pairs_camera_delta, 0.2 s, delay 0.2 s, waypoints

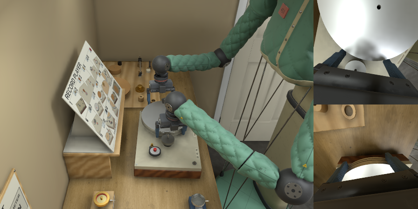R 21 -8 1420, 0 88 47, 98 -9 16, 110. L 61 129 1247, -6 67 74, 98 -8 16, 110. Base. Camera 1790, 4 -78 -62

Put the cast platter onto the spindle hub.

R: position x=+1 y=-25 z=-33 rotation rx=-1.6 ry=+0.0 rz=-0.1 | L: position x=+1 y=-38 z=-17 rotation rx=+1.9 ry=-0.3 rz=+0.4 | base forward=+0 left=+0 turn_left=+0.0
